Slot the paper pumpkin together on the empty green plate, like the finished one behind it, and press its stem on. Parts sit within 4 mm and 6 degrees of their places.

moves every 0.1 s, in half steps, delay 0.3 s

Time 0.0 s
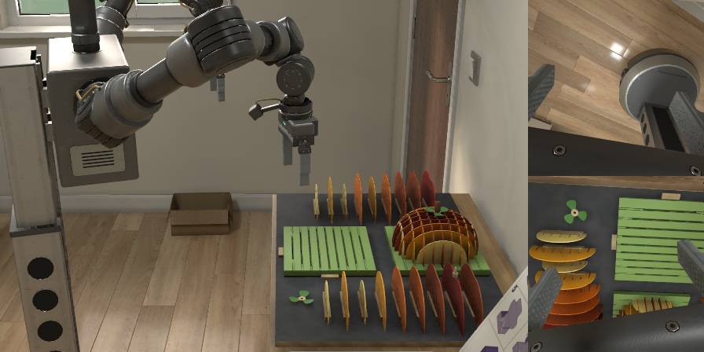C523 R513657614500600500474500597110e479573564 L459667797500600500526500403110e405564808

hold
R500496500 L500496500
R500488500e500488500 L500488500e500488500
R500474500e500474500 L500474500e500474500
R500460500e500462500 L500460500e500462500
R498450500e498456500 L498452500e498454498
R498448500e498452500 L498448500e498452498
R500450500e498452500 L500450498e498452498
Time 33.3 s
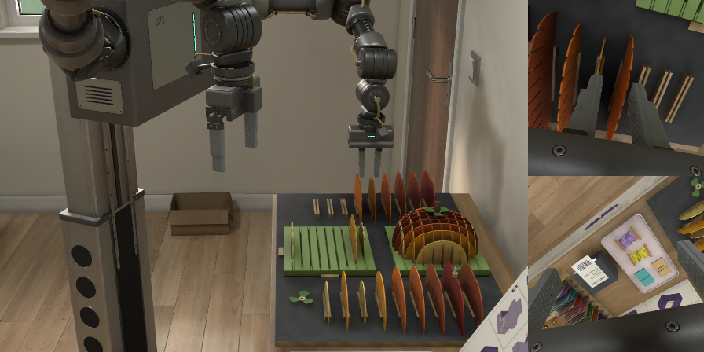C523 R484617535500600500541500591110e427533518 L564689690500600500400500502026e553586737

L506528513
L500516500
hold
hold
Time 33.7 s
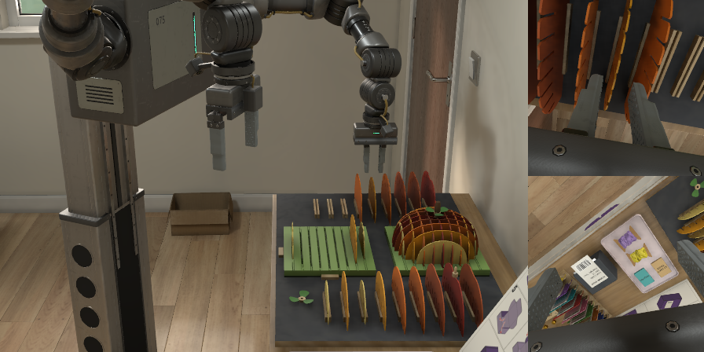C523 R485617536500600500541500591110e427533519 L568694704500600500400500502026e549588749

hold
L500514502500498500490
L500530500
L500540500500500500500e503522488
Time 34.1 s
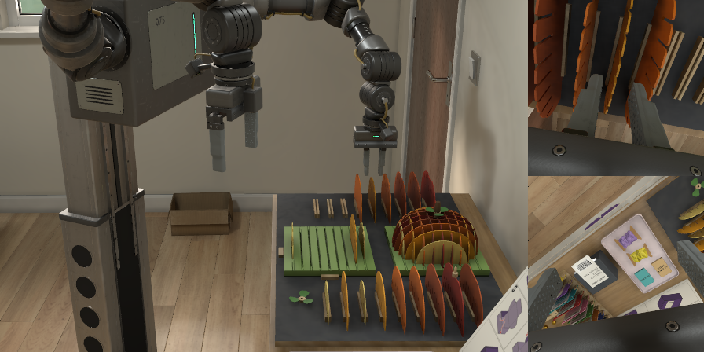C523 R484617535500600500541500591110e427533519 L568695703500600500400500502026e549589749

L500536500e501518492
L498522500e501510494
L498508500
hold
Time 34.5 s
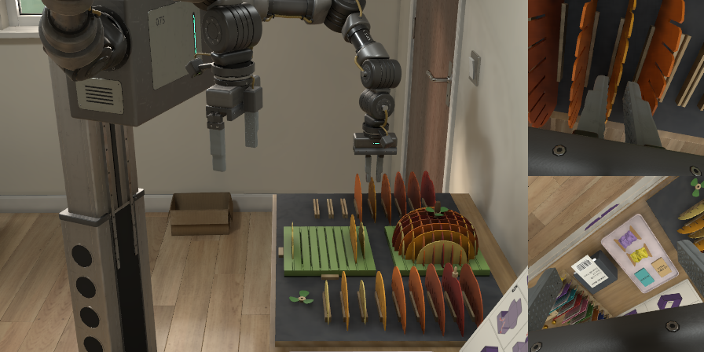C523 R485617536500600500541500591110e427533519 L568701704500600500400500502016e550592747

L500500500500500500484
hold
hold
hold
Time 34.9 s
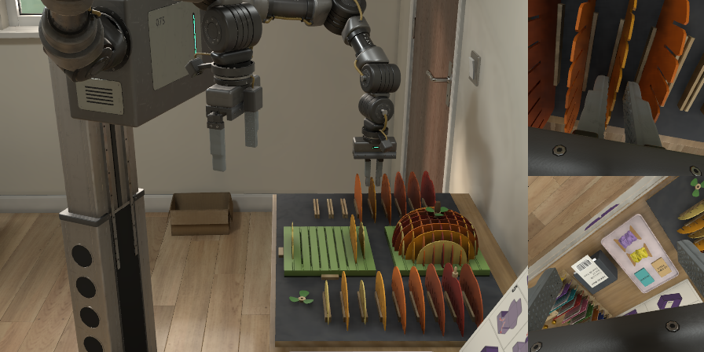C523 R484617536500600500541500591110e427533519 L568703704500600500400500502016e550594746

hold
hold
L500482500
L500460500
L500428500
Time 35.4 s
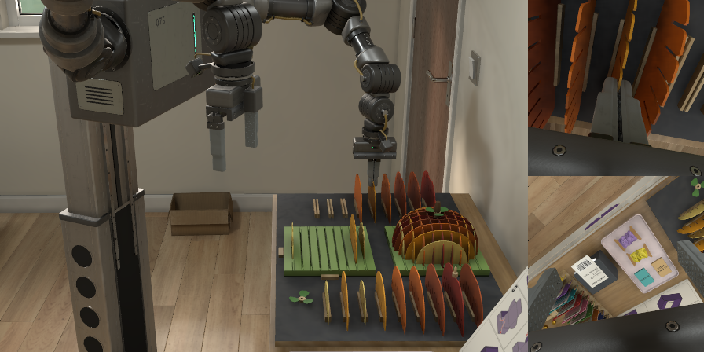C523 R485617536500600500541500591110e427533519 L568703704500600500400500502001e550594746

L496404497
L484394482e498436514
L467402462e502442498
L448434438e511462473
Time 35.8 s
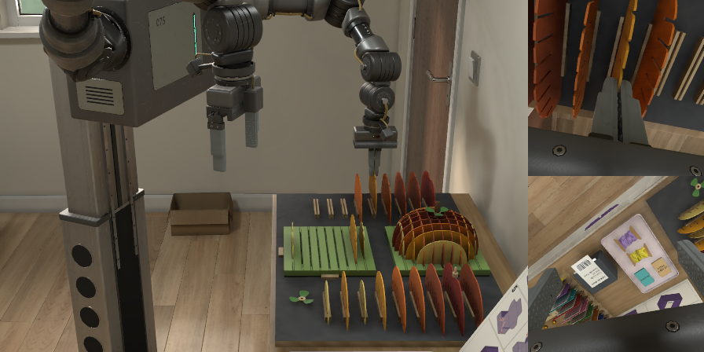C523 R485617536500600500541500591110e427533519 L568693703500600500400500502001e550589748

L434466421e519480443
L427486410
L425496408
L425502408
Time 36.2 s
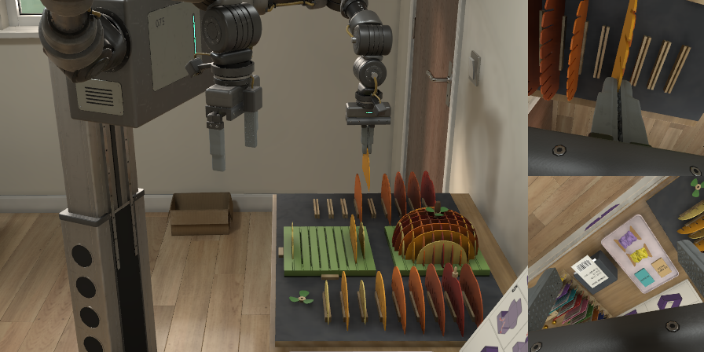C523 R484617536500600500542500591110e427533519 L561676695500600500400500502001e550579748

L423500409e516506395
L423500409e511502390
L423500411e505506389
L423498409e498506385
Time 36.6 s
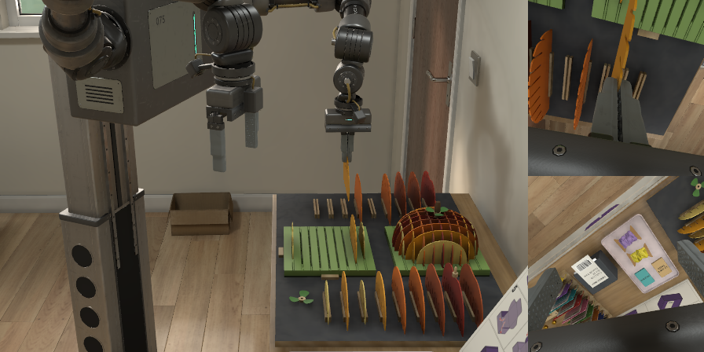C523 R485617536500600500541500591110e427532518 L545676676500600501400500502001e554579731

L425504410e492510386
L429522414e484524385
L436544423e477546396
L453572445e479564426
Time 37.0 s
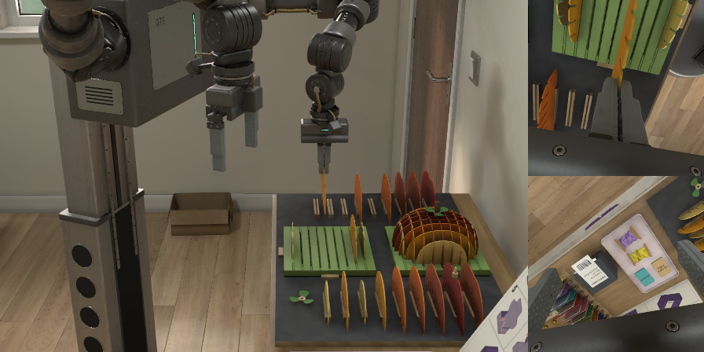C523 R485617536500600500541500591110e427533519 L529675657500600500400500502001e555580708

L472592471e483574458
L491582491e490564487
L500556500
L502526502
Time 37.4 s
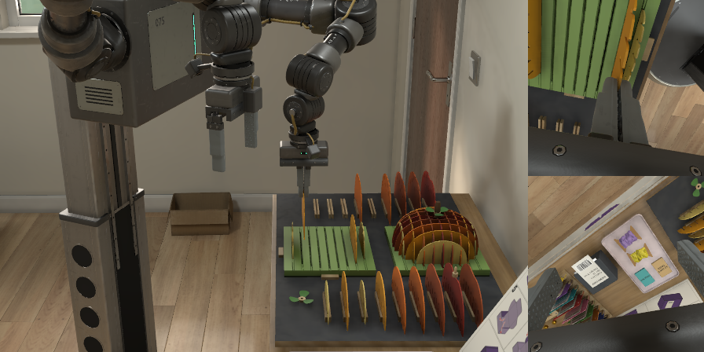C523 R484617535500600500541500591110e427533519 L518686644500600501400500502001e551588687

hold
hold
L500500500
hold
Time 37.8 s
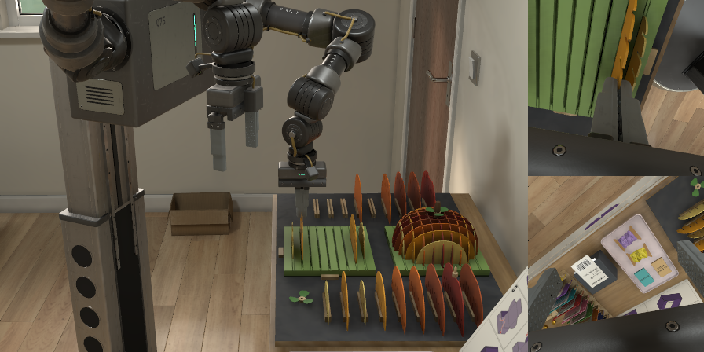C523 R485617536500600500541500591110e427533519 L517696643500600501400500502001e549598685

L500504502
L500510502
L500516502
L500518500
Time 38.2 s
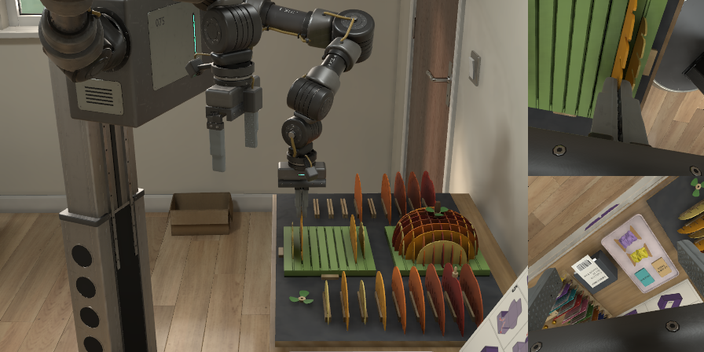C523 R484617535500600500541500591110e427533519 L517697643500600500400500502001e549598685

L500520500
L500522500
L500526500
hold
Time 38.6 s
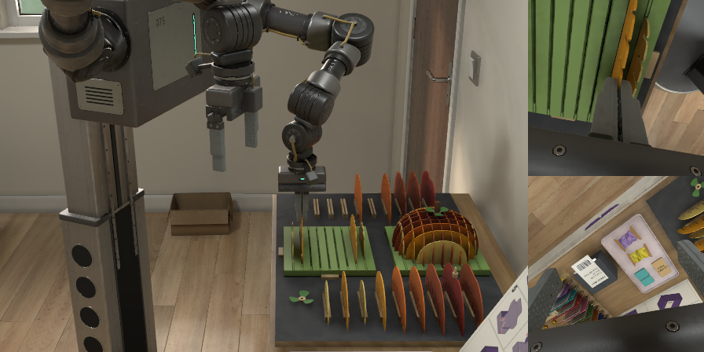C523 R484617536500600500541500591110e427533519 L517699643500600500400500502001e549600685

hold
hold
hold
L501506490
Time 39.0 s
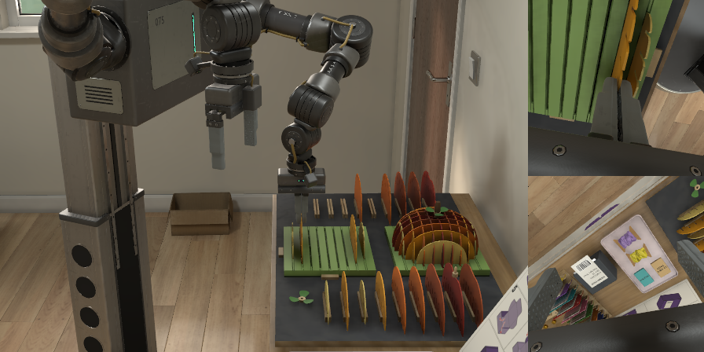C523 R484616536500600500541500591110e427533519 L517701644500600500400500502001e549602686

L501496490
L501482492
L499468494
L498466496
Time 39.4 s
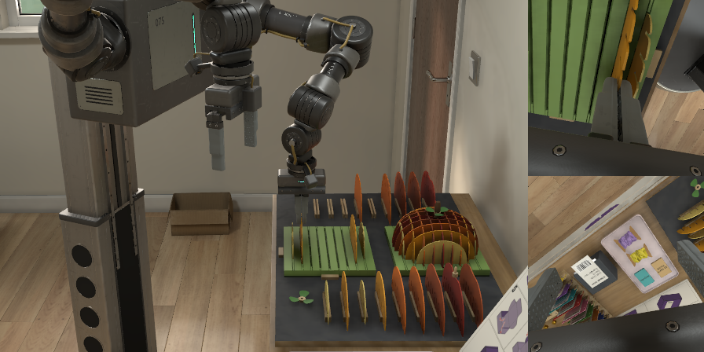C523 R484617536500600500542500591110e427533519 L517701644500600501400500502001e549602685

L498474500
L500486500
hold
hold
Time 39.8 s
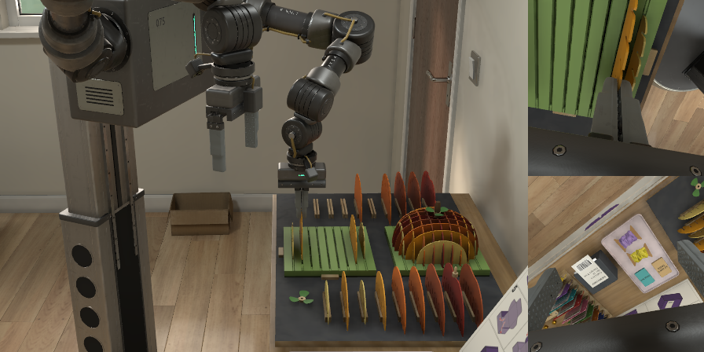C523 R484617535500600500542500591110e427533519 L517696643500600501400500502001e549599685

hold
hold
L500504502504500500500
L500508502508500499500
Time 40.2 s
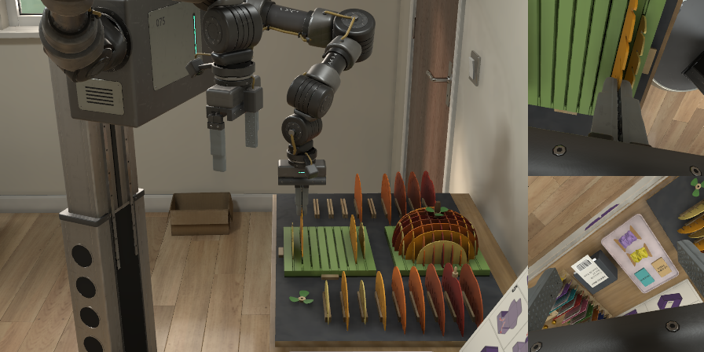C523 R485617535500600500541500591110e427533519 L517695643500600500400500502001e550597685

L500508500508500499500
hold
L500500500
hold
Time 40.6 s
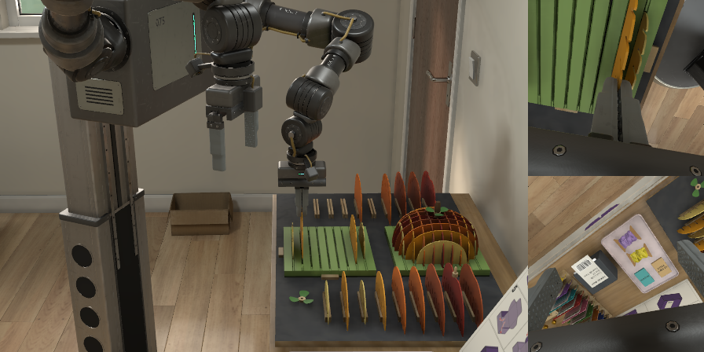C523 R484617536500600500541500591110e427533519 L517696643500600504400500502001e549598684

hold
hold
L500508498
L500516498
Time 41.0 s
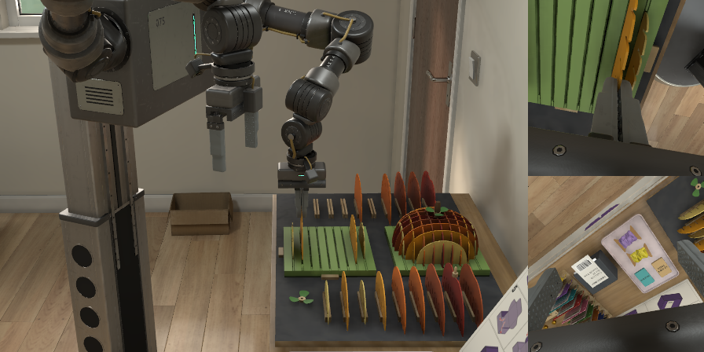C523 R484617536500600500541500591110e427533519 L517696643500600505400500502001e549598683

L500520498
L500518500
L498520502e495510495
L500524502
